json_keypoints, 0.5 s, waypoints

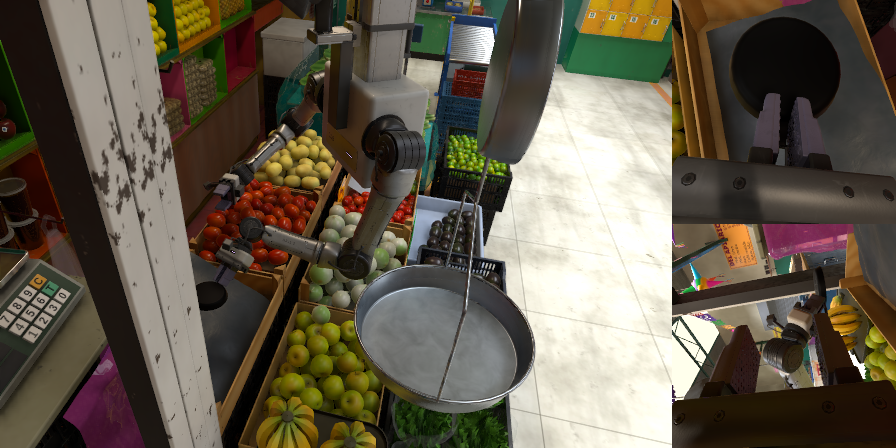R 411 -250 994, 64 77 0, 0 0 -100, 50. L 491 68 928, 69 42 -59, 54 -84 3, 11. Base. Camera 661 1123 1911, -37 -72 -59, -91 42 5
{"right": {"points": [333.6, -341.7, 994.1, 410.7, -249.6, 1028.6, 410.5, -249.7, 958.9]}, "left": {"points": [407.9, 18.2, 999.3, 499.1, 55.2, 928.9, 482.3, 81.7, 928.1]}, "base": [0.0, 0.0, 0.000]}

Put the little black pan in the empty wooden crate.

{"right": {"points": [333.9, -341.6, 993.5, 410.9, -249.5, 1028.3, 410.8, -249.5, 958.6]}, "left": {"points": [462.1, 64.0, 915.5, 531.1, 128.3, 840.7, 514.0, 137.1, 835.1]}, "base": [-0.1, -0.1, 0.000]}
